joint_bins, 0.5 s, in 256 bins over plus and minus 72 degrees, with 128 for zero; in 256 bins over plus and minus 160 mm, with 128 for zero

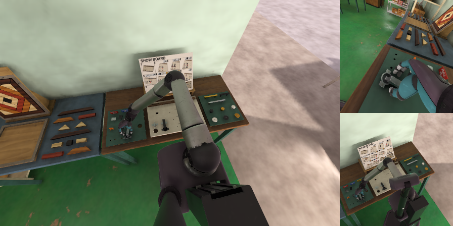R joints -6 83 45 84 -19 22 -46, 378 396 905, -33 -3 -94, 8 100 -6, 41, tips 15 19 124, 24 75 125, 6 75 125, -10 40 66, -22 39 59. Torso joints 883. Base. Head -12 60. Camera 8 142 1752, 49 -10 -87, -20 -98 0

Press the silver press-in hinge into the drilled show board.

128 128 128 128 128 128 128 45 129 142 126 127 118 127 128 117 127 128 128 128 128 128 128 128 128 128 128 128 128
